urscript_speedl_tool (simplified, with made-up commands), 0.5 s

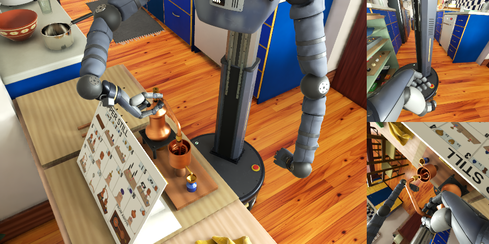R -78 670 793, 89 -3 45, 15 96 -23, 6, tips 16 36 124, 24 57 126, 7 56 125, -10 43 56, -22 41 51. L 468 1104 901, 48 79 39, 65 -1 -76, 37, tips 15 -21 124, 21 -72 126, 4 -73 125, -13 -73 121, -28 -75 109. Base. Camera 1758, 0 70 72, 100 0 0

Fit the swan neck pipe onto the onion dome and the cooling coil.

right: speedl(in_tool([-0.003, 0.006, 0.003, 0.02, 0.01, 0.05]), a=5)
right: rq_move(255)
right: set_thumb([0.000, 0.000, 0.000])
right: set_index([0.000, 0.000, 0.000])
right: set_middle([0.000, 0.000, 0.000])
right: set_ring([0.000, 0.000, 0.000])
right: set_little([0.000, 0.000, 0.000])
left: speedl(in_tool([0.000, 0.000, 0.000, 0.00, 0.00, 0.00]), a=5)
left: rq_move(156)
left: set_thumb([0.000, 0.000, 0.000])
left: set_index([0.000, 0.000, 0.000])
left: set_middle([0.000, 0.000, 0.000])
left: set_ring([0.000, 0.000, 0.000])
left: set_little([0.000, 0.000, 0.000])
set_base([0.000, 0.000, 0.000])
